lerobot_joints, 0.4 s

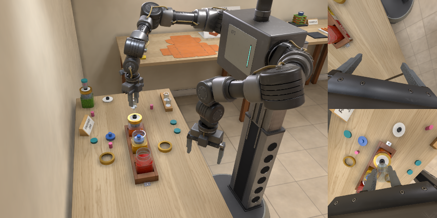R joints 99 14 -116 81 -68 12 30, 586 -149 1077, 0 0 -100, -80 -60 0, 31. L joints 111 44 -126 125 -64 1 -151, 430 310 1093, 0 0 -100, -68 73 0, 110. Torso joints 907. Base. Camera 838 982 1832, -28 -77 -57, -94 33 1
{"right_j1.pos": 99.2, "right_j2.pos": 13.7, "right_j3.pos": -115.6, "right_j4.pos": 80.7, "right_j5.pos": -68.1, "right_j6.pos": 12.3, "right_j7.pos": 30.4, "right_grip.pos": 28, "left_j1.pos": 111.0, "left_j2.pos": 44.0, "left_j3.pos": -126.1, "left_j4.pos": 124.8, "left_j5.pos": -64.3, "left_j6.pos": 0.7, "left_j7.pos": -150.9, "left_grip.pos": 100, "t1.pos": 907.0, "forward.pos": 0.0, "left.pos": 0.0, "turn_left.pos": 0.0}

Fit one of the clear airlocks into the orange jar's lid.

{"right_j1.pos": 96.0, "right_j2.pos": 13.0, "right_j3.pos": -116.4, "right_j4.pos": 78.8, "right_j5.pos": -66.3, "right_j6.pos": 10.3, "right_j7.pos": 29.7, "right_grip.pos": 24, "left_j1.pos": 111.0, "left_j2.pos": 44.1, "left_j3.pos": -126.1, "left_j4.pos": 124.8, "left_j5.pos": -64.3, "left_j6.pos": 0.6, "left_j7.pos": -150.9, "left_grip.pos": 100, "t1.pos": 907.0, "forward.pos": 0.0, "left.pos": 0.0, "turn_left.pos": 0.0}
